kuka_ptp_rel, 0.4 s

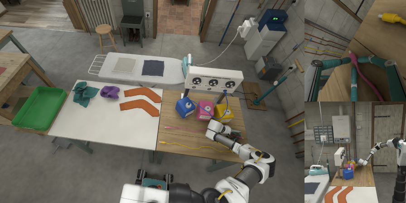R joints 62 54 -109 85 32 -89 -36, 524 -609 13, 5 -81 -58, -3 58 -81, 22, tips 0 -19 200, 15 5 199, -16 5 198. Torso joints 456. Base. Camera 45 3 1147, 53 8 -85, 15 -99 0

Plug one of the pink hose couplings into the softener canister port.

GRIP(8.4)
SET_thumb({thumb_x 0.0, thumb_y 6.3, thumb_z 0.0})
SET_index({index_x -6.7, index_y -4.4, index_z 0.1})
SET_middle({middle_x 6.5, middle_y -3.4, middle_z 0.1})
